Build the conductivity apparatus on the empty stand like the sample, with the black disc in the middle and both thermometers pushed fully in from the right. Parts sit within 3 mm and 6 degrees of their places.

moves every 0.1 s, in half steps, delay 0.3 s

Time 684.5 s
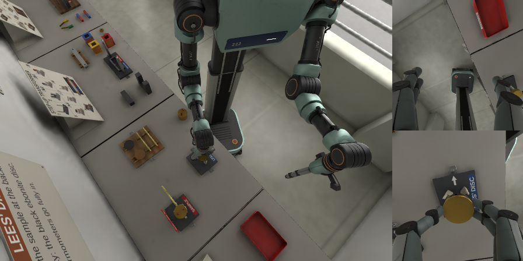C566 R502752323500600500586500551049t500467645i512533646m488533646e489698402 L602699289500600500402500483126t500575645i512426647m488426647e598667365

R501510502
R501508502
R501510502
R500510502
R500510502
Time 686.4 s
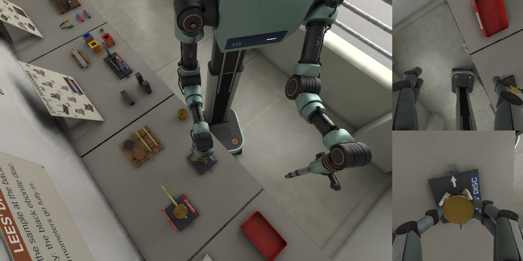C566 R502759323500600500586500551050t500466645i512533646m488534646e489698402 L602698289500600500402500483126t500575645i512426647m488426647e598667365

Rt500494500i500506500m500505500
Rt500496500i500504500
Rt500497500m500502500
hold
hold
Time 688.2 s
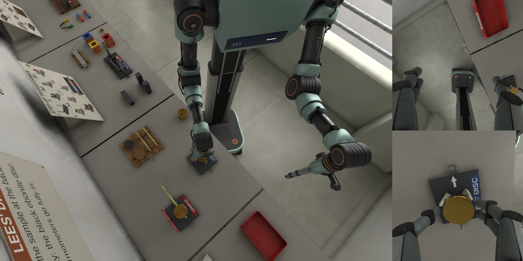C566 R502757323500600500586500551064t500459645i512540646m488540646e489698402 L602699289500600500402500483126t500575645i512426647m488426647e598667365

R412474526500536500500
R383484536500548500500
R372490537500554498500
R370496539500556498500
R370500537500556500500
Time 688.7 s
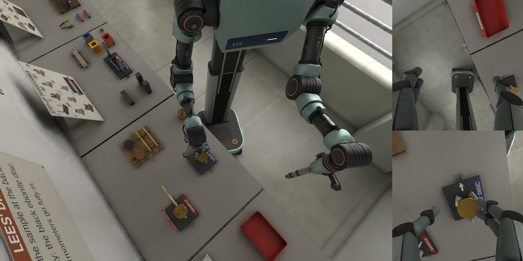C566 R492748326499600500593501536067t500457645i512542646m488542646e475697404 L602699289500600500402500483126t500575645i512426647m488426647e598667365

R372506537500556500500
R370508539500558500500
R367510540500558500500
R370512539500556500500
R370518537500556500500
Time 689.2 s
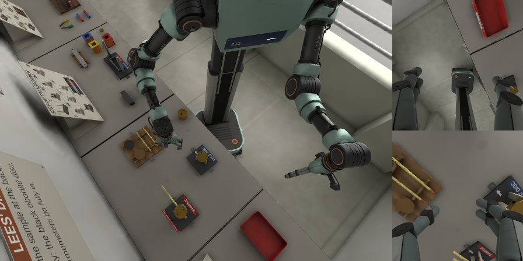C566 R458747336500600500599500488068t500457645i512542646m488542646e433673410 L601698289500600500402500483126t500575645i512426647m488426647e598667364

R375522534500556500500
R386526531498550500500
R401528526498542500500
R429530520500530500500
R457532515500518502500
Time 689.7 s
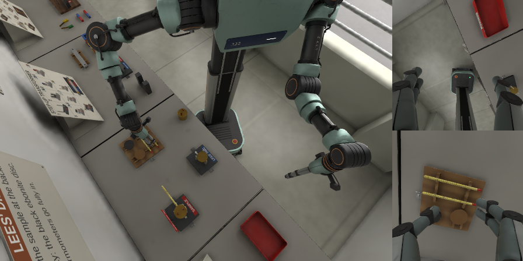C566 R424751346500600500580500441068t500457645i512542646m488542646e413638402 L602698289500600500402500483126t500575645i512426647m488426647e598667364

R483524510500508502500
R497516505
hold
R504504501
hold
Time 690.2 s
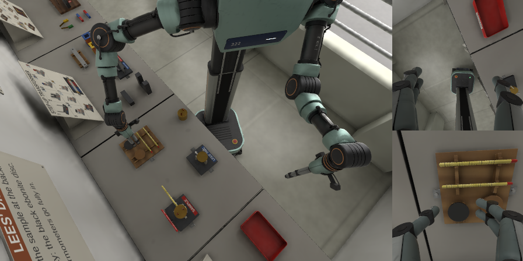C566 R407759351500600500563500423068t500457645i512542646m488542646e415644407 L601698290500600500402500483126t500575645i512426647m488426647e598667364

hold
R488506491
R476514480
R472526473
R473536473500498500500t500503500i500496500m500497500
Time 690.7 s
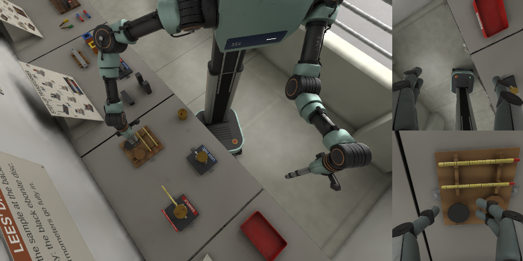C566 R407760351500600500563500423068t500457645i512542646m488542646e416646408 L602698289500600500402500483126t500575645i512426647m488426647e598667364

R485536484t500504500i500497500
R497530495i500497500m500497500
R501520502t500503500i500498500m500497500
R501510502t500500501i500499500m500499500
hold
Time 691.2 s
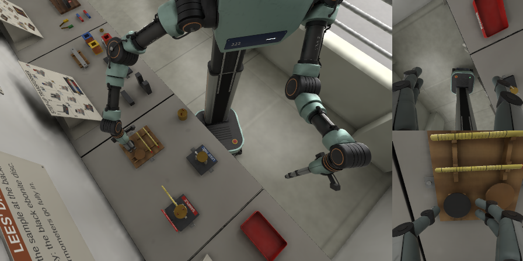C566 R401766345501600500564500423064t500459645i512540646m488540646e423661406 L601699289500600500402500483126t500575645i512426647m488426647e598667364

R501502502t500499500
Rt500504500i500496500m500496500
Rt500505500i500495500m500495500
Rt500505500i500495500m500495500
Rt500505500i500495500m500495500
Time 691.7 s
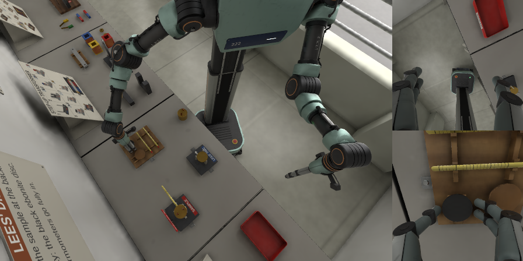C566 R401769345500600500564500423061t500460646i512539646m488538646e425664405 L602698289500600500402500483126t500575645i512426647m488426647e598667364

Rt500501500i500499500m500499500
Rt500504499i500498500m500498500
Rt500508498i500495499m500495499
Rt500510498i500493499m500493499
hold
Ri500492499m500492499
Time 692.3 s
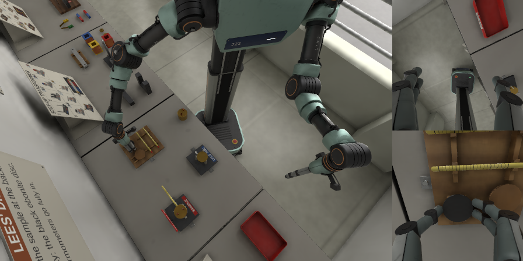C566 R401769345500600500564500423053t500464646i512535647m488534647e425664405 L602698289500600500402500483126t500575645i512426647m488426647e598667364

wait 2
R500484502
R504468501
R521458499
R545456494
R573456488
R594460483
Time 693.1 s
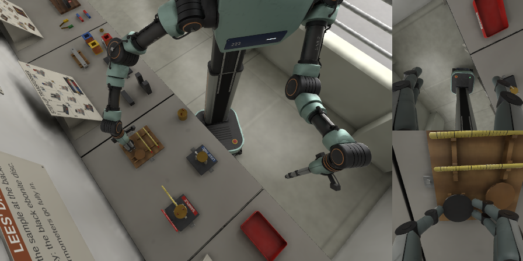C566 R402765345500600500564500423051t500465645i512534647m488534647e423661406 L602698289500600500402500483126t500575645i512426647m488426647e598667364

R607466482
R607472482
R609476481500502498500
R609478481
R607480480
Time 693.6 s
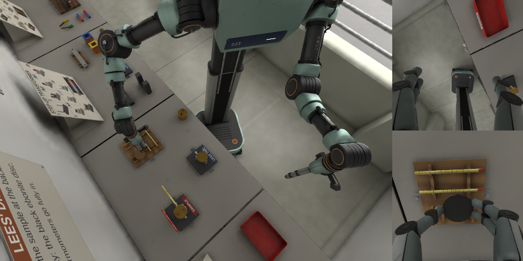C566 R423755340499600500564500423051t500465645i512534647m488534647e418652407 L602699289500600500402500483126t500575645i512426647m488426647e598667364

R611482481
R609484481
R611486481
R614488480
R614490480
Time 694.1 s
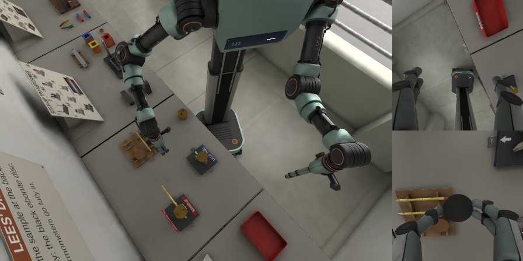C566 R451749334500600500563500423051t500465645i512534647m488534647e427667408 L602698289500600500402500483126t500575645i512426647m488426647e598667364

R609492481
R611496481
R609500481
R605504482
R588512486
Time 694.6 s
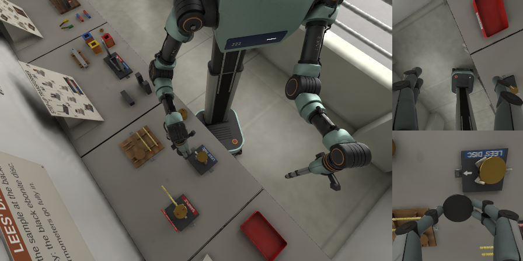C566 R480746328500600500563500423051t500465645i512534647m488534647e456690406 L602698289500600500402500483126t500575645i512426647m488426647e598667364

R566520489
R534522496
R513520499
R501516502
R499510504
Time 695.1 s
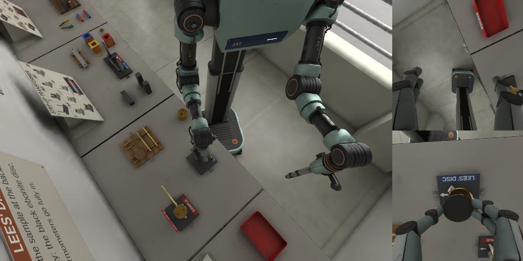C566 R502749323500600500563500423051t500465645i512534647m488534647e486698402 L602699289500600500402500483126t500575645i512426647m488426647e598667365

R500506502
hold
hold
hold
hold
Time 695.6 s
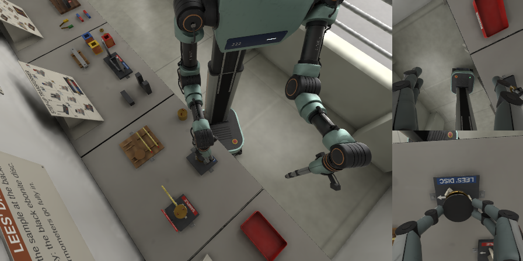C566 R503752323500600500563500423051t500465645i512534647m488534647e489698402 L602698289500600500402500483126t500575645i512426647m488426647e598667365

R500504502
R497506503500498500500
R497510503
R499512504500498500500
R500512502
R500512502
R500512500
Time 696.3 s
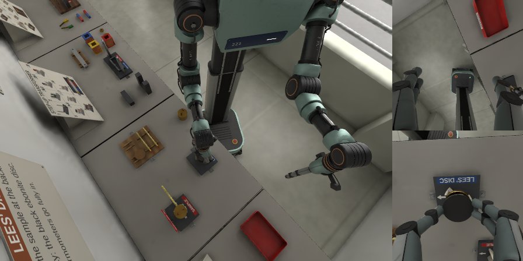C566 R502752323500600500564500423051t500465645i512534647m488534647e488698402 L602698289500600500402500483126t500575645i512426647m488426647e598667365

R500512502
R501510502
R501510502
hold
R500504502
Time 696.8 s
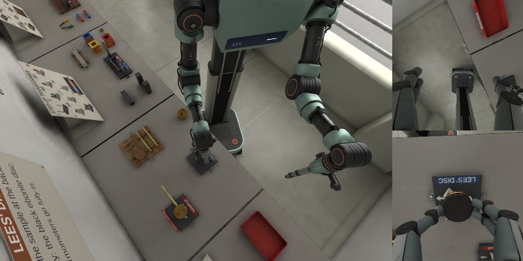C566 R502755323500600500564500424051t500465645i512534647m488534647e488698402 L602698289500600500402500483126t500575645i512426647m488426647e598667365

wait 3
Rt500505499i500496499m500496499
Rt500499500i500499500m500499500
Rt500498500i500502500m500502500
Rt500497500i500503500m500503500
R500502502t500497500i500504500m500504500
Rt500496500i500505500m500505500
hold
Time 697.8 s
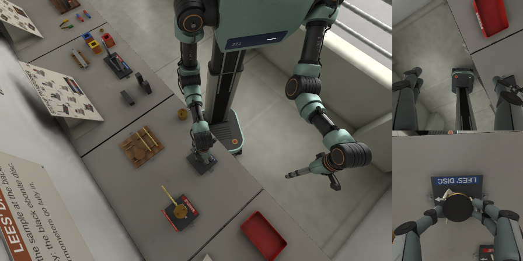C566 R502757323500600500565500424055t500463645i512535647m488535647e488698402 L602699289500600500402500483126t500575645i512426647m488426647e598667365

Ri500502500
hold
hold
R501486502
R501470504500502500500
R496458516500510500500
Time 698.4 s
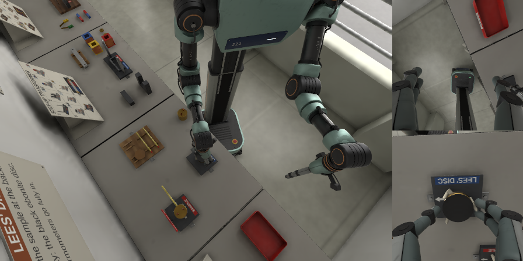C566 R502757323500600500564500424064t500459645i512540647m488540647e488698402 L602698289500600500402500483126t500575645i512426647m488426647e598667365

R490456535500520500500t500496500i500504500m500504500
R482462566500538500500
R476470593500556500500m500503500
R473482607502566500500
R472490610502570500500
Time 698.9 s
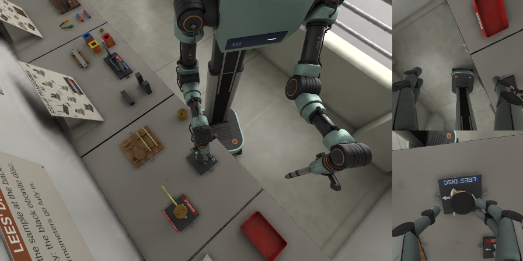C566 R501748328500600500556500417067t500457645i512541647m488542647e487698405 L602699289500600500402500483126t500575645i512426647m488426647e598667365

R473498607500570500500
R471504606500568500500
R472510610502570500500
R472516609502570500500
R475524599500564500500
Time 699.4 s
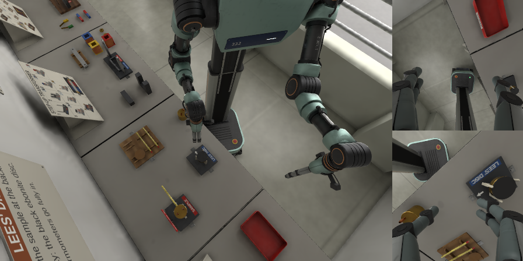C566 R494744355500600499500499400071t500455645i512543646m488543647e477694429 L602698290500600500402500483126t500575645i512426647m488426647e598667364

R478530585500554500500
R486534560500538500500
R492534535500522500500
R499526514500510500500
R501514504
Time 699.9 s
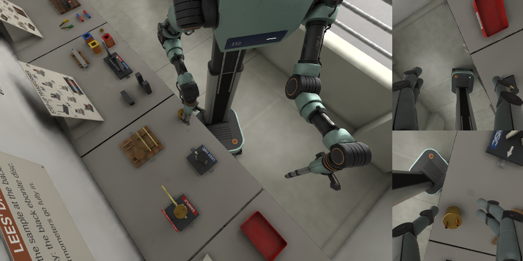C566 R488749380500600500447500415071t500455645i512543646m488543647e465678453 L602698290500600500402500483126t500575645i512426647m488426647e598667364

hold
R500504502
hold
hold
R494498507500488500500
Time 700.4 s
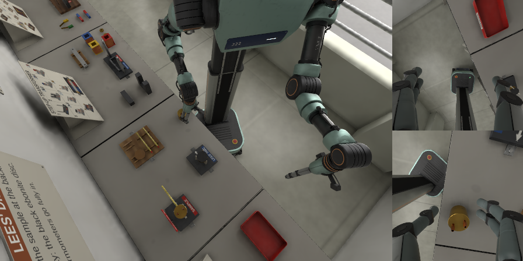C566 R488754382500600500442500419071t500455645i512543646m488543647e465676456 L602699289500600500402500483126t500575645i512426647m488426647e598667364

R487494511500474500500
R479492518500456500500
R472494522500442500500
R467498525500434500500
R465504525500434500500
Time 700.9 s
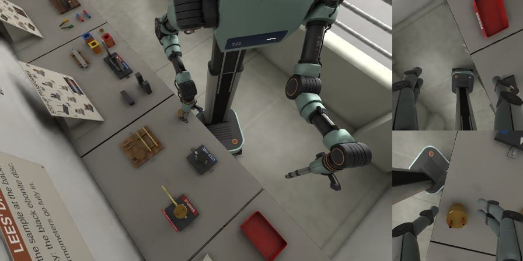C566 R486753384500600500452500412071t500455645i512543646m488543647e462674456 L602699289500600500402500483126t500575645i512426647m488426647e598667364

R467518525500438500500
R472532522500444500500
R484546515500464500500
R494552507500484500500t500504500i500496500m500496500
R499546504i500497500m500497500
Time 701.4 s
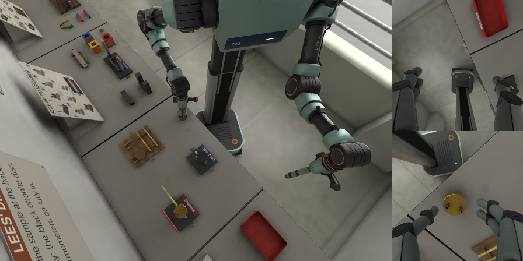C566 R476755390500600500513500401071t500455645i512543646m488543647e445663455 L601698289500600500402500483126t500575645i512426647m488426647e598667364

R501530502t500514498i500489499m500489499
R501518502t500503500i500497500m500497500
R501510502500500500500t500511498i500490499m500490499
Rt500518496i500486498m500486498
Rt500528491i500479495m500479495
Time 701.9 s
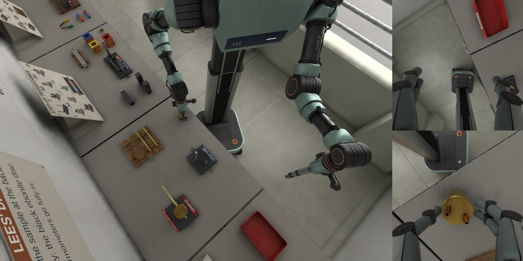C566 R475765391500600501520501402056t500463645i512536646m488536646e451668456 L602698289500600500402500483126t500575645i512426647m488426647e598667364

Rt500528492
Rt500531490i500477494m500476494
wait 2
R502486499
R505468489500502500500
R517452465500508500500
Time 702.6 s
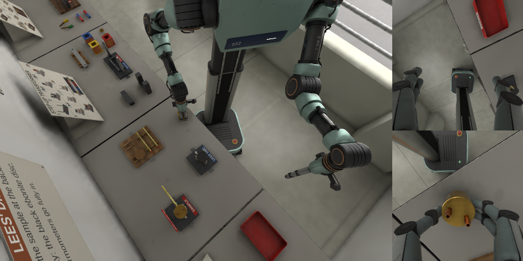C566 R475765391500600500520500402049t500466644i512533646m488533646e451668456 L602698289500600500402500483126t500575645i512426647m488426647e598667364

R529440439500516500500
R538440419500520500500
R543446407498522500500
R543454403498524500500
R544458401500524500500
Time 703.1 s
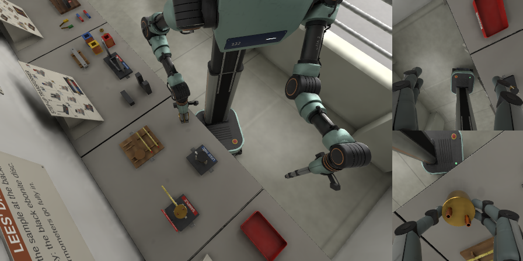C566 R479755382500600501512501401049t500467644i512533646m488533646e449670452 L601698289500600500402500483126t500575645i512426647m488426647e598667364

R543462403500524500500
R543466403500524500500
R544470400498524501500
R545474398498524501500
R546480400500524500500
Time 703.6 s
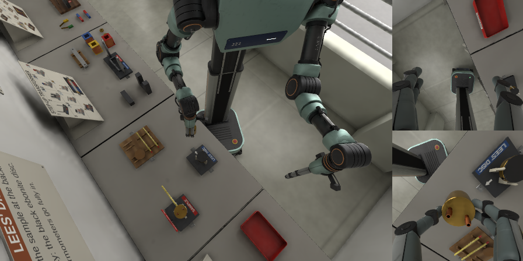C566 R490743353500600500489500401049t500467644i512533646m488533646e467692429 L602698289500600500402500483126t500575645i512426647m488426647e598667364

R543486403500524500500
R535498422498518500500
R526508444498514500500
R513516472498508500500
R504516491
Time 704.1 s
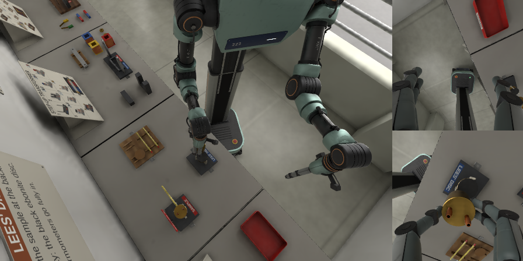C566 R501740327500600500469500405049t500467644i512533646m488533646e486698404 L602699289500600500402500483126t500575645i512426647m488426647e598667365

R500512500
R501506504
R501502502
hold
hold
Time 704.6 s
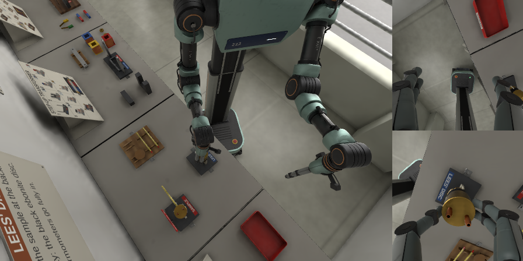C566 R502743323500600500465500406049t500467644i512533646m488533646e488698401 L602698289500600500402500483126t500575645i512426647m488426647e598667365

hold
hold
R501500504500502502500
R501504504
R501506504
R501508504500502500500
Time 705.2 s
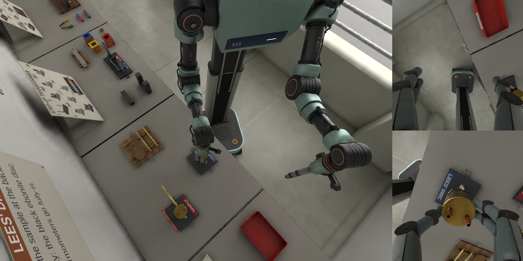C566 R503744323500600500465500406049t500467644i512533646m488533646e488698401 L602698289500600500402500483126t500575645i512426647m488426647e598667365

R501508504
R501508504
R500508502
R500506502
R500504502
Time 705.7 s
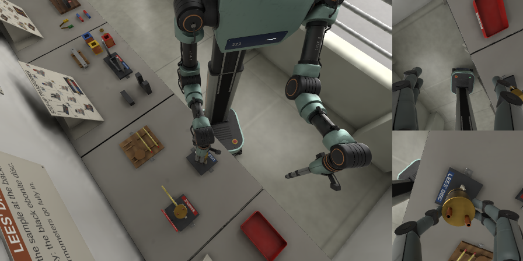C566 R503746324500600500464500407049t500467644i512533646m488533646e489698402 L602699289500600500402500483126t500575645i512426647m488426647e598667365

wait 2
R501504502t500522494i500482496m500481496
Rt500508499i500494499m500493499
Rt500499500i500501500m500501500
Rt500498500i500502500m500502500
Rt500497500i500503500m500503500
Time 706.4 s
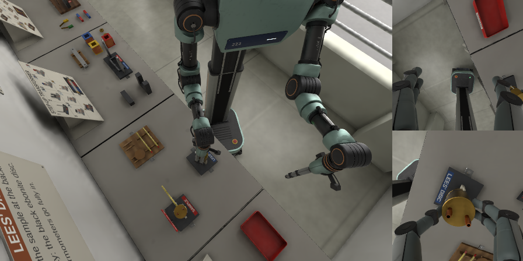C566 R503748323500600500464500407050t500466644i512534646m488534646e489698402 L602698289500600500402500483126t500575645i512426647m488426647e598667365

Rt500496500i500504500m500504500
Rt500494500i500505500m500506500
Rm500504500
Rt500497500
R500500502t500499501
hold
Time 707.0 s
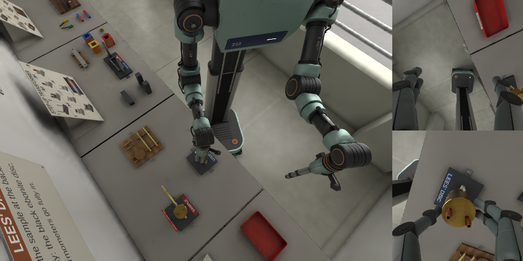C566 R503748323500600500464500407060t500461645i512539646m488539646e489698402 L602699289500600500402500483126t500575645i512426647m488426647e598667365

hold
R500484502
R499462504
R495438505501494496500
R486424507504486491500t500504500i500496500m500496500
R464430512506468483500t500512500i500488500m500488500
R444450522507448477500t500512500m500488500
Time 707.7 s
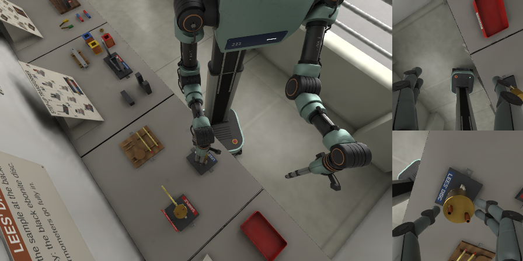C566 R503744324500600500464500407065t500458646i512541646m488541646e489698402 L602699289500600500402500483126t500575645i512426647m488426647e598667365

R431474529506436477500t500512500i500488500m500488500
R429488532504432476500t500512500i500489500m500488500
R431502533499432479500t500511500i500489500m500488500
R431510533494432480500t500504499i500498500m500497500
R431516533492434482500t500513495i500491497m500491497
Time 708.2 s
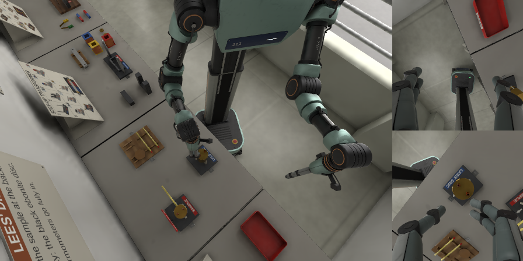C566 R493729327513599506498506400042t500470646i512529646m488529646e462693398 L602699289500600500402500483126t500575645i512426647m488426647e598667365

R428520534492434484500t500501500i500499500m500499500
R428524534490434483500t500509498i500493499m500493499
R428526534487430485500t500496503i500501502m500500502
R428528536485430486500t500503500i500498500m500497500
R428530536484432488500t500495502i500501501m500502501
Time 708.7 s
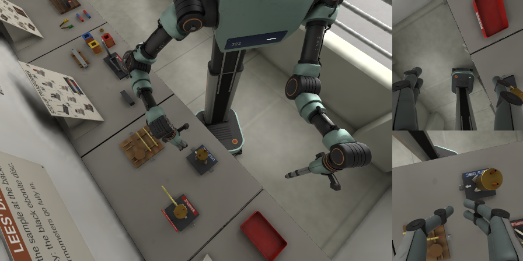C566 R474732336524596513556498417016t500485643i512518645m488517645e431671402 L602698289500600500402500483126t500575645i512426647m488426647e598667365

R428532536484432490500
R430534535483432492500t500497501
R430536537483432492500
R427538538483430494500
R427538538484430498500
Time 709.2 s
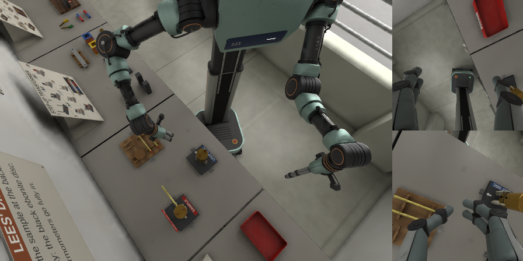C566 R455739345525595517592481466017t500483645i512518646m488517647e417648403 L602698289500600500402500483126t500575645i512426647m488426647e598667364

R429538539484430500500
R434540538485434505500
R438538535486440509500
R454532528489454512500
R471522520491468512500
